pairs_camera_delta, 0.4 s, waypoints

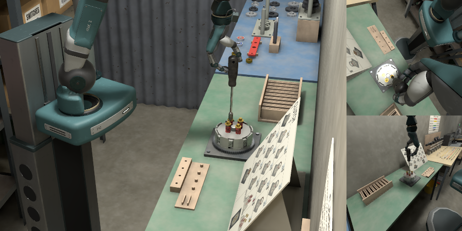R 184 -165 1756, 61 68 40, -79 53 31, 37, tips 15 20 124, 24 72 125, 6 73 126. Base. Camera 1041, -2 -86 -50

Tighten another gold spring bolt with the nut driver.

position x=+2 y=-1 z=+2 rotation rx=+0.6 ry=+36.3 rz=+20.5 grip=-15 thumb thumb_x=+0 thumb_y=+11 thumb_z=-2 index index_x=-1 index_y=-4 index_z=-1 middle middle_x=+0 middle_y=-7 middle_z=-2 | base forward=+0 left=+0 turn_left=+0.0
